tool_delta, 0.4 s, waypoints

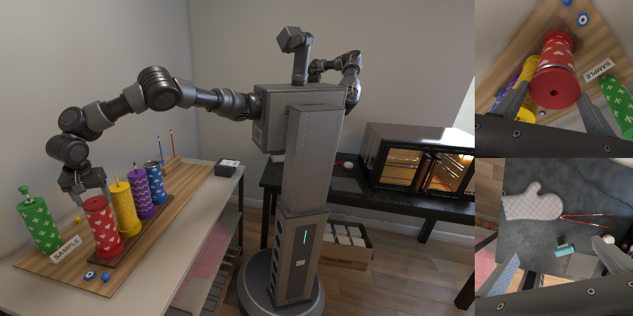R 522 348 1571, 0 100 0, 97 0 23, 110. L -476 436 598, -7 97 23, -96 0 -29, 74. Base. Camera 1532, 0 43 90, 100 0 0

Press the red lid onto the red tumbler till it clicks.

R500500500 L505501515500500500481 B500500500
